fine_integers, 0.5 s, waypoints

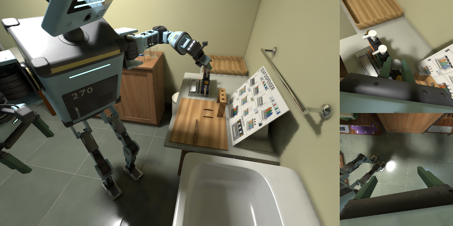R 363 -274 297, 10 12 -99, 75 -66 -1, 110. L 300 686 208, 14 69 -71, 98 -19 1, 26. Base. Camera 823 -210 657, -54 54 -64, 72 70 -1
36283,-27363,29679,-27895,-12655,-2197,11000,29984,68633,20781,-19548,-16161,-8126,2648,0,0,0

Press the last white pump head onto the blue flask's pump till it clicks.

36304,-27343,29639,-27888,-12659,-2188,11000,29762,68862,19464,-19279,-16341,-8046,1632,6,6,-1
